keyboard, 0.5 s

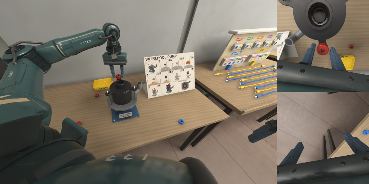R 414 301 93, 0 100 0, -88 0 48, 110. L -115 274 456, 0 100 0, -100 0 3, 39. Base. Head 29 41. Camera 506, 0 66 75, 100 0 0

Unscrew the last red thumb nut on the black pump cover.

L> e1 x23
